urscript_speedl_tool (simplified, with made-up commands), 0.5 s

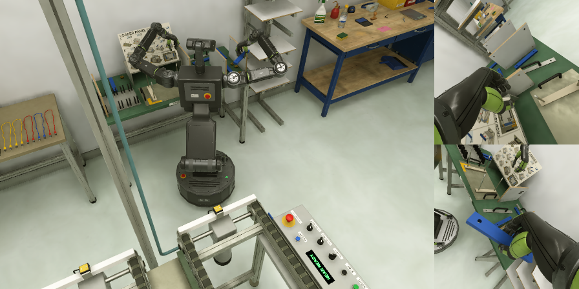R 160 1277 2087, -1 100 1, -88 -1 47, 25, tips 15 26 124, 21 66 126, 5 66 125, -12 65 122, -27 63 109. L -358 1312 2260, 0 100 1, -90 0 -43, 26, tips 15 -26 125, 21 -67 125, 4 -68 125, -12 -68 122, -27 -70 110. Base. Camera 2442, -1 73 68, 100 1 0

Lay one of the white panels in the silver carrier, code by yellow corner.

right: speedl(in_tool([0.004, 0.005, -0.002, 0.00, 0.00, 0.00]), a=5)
right: rq_move(230)
right: set_thumb([0.000, 0.000, 0.000])
right: set_index([0.000, 0.000, 0.000])
right: set_middle([0.000, 0.000, 0.000])
right: set_ring([0.000, 0.000, 0.000])
right: set_little([0.000, 0.000, 0.000])
left: speedl(in_tool([-0.001, 0.006, 0.001, 0.00, 0.00, 0.00]), a=5)
left: rq_move(185)
left: set_thumb([0.000, 0.000, 0.000])
left: set_index([0.000, 0.000, 0.000])
left: set_middle([0.000, 0.000, 0.000])
left: set_ring([0.000, 0.000, 0.000])
left: set_little([0.000, 0.000, 0.000])
set_base([0.004, -0.009, -0.035])
